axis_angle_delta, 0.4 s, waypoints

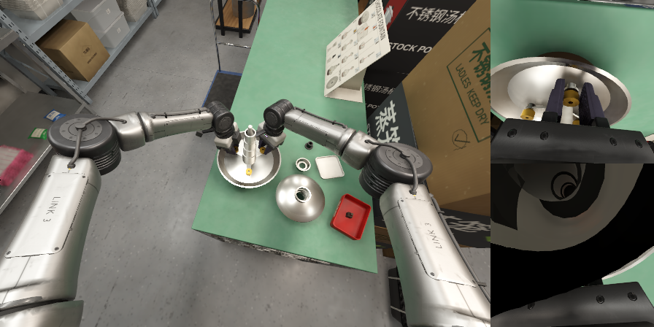R 594 -53 91, -13 14 -98, 72 69 0, 24. L 585 77 91, -6 -18 -98, 96 -28 0, 24. Base. Camera 221 4 717, 43 3 -90, 6 -100 0

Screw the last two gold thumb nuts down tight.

right position: -1.1 -0.3 0.0; rotation: 0.00 0.00 -1.00 50.7; gripper: 0.0
left position: 0.9 -0.8 0.0; rotation: 0.00 0.00 -1.00 50.9; gripper: 0.0
base: 0.0 0.0 0.0
